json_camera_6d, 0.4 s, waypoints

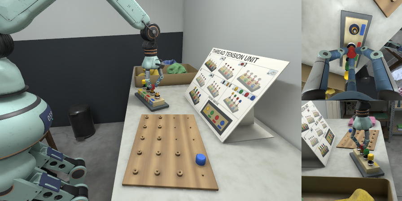R 8 -82 771, 4 91 42, -100 6 -3, 22, tips 0 -19 146, 16 9 147, -18 10 146. Camera 1118, -5 -90 -43
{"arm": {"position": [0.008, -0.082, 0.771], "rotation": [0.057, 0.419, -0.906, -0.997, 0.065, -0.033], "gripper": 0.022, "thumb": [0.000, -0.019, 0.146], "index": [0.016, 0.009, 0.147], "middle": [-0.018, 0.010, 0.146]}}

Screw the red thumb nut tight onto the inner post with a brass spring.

{"arm": {"position": [0.007, -0.082, 0.771], "rotation": [-0.745, 0.312, -0.590, -0.665, -0.288, 0.689], "gripper": 0.007, "thumb": [0.000, -0.007, 0.142], "index": [0.001, 0.002, 0.139], "middle": [-0.004, 0.001, 0.140]}}
